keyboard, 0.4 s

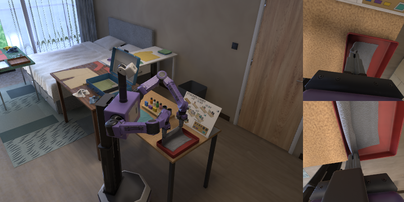R 117 1273 1583, 0 100 0, 65 0 -76, 4. L 275 1264 1716, 0 100 0, 64 0 -77, 5. Base. Camera 2207, 0 51 86, 100 -1 0

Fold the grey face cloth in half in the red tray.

R> a8 f12 w9 x3 L> a8 f13 w10 x5
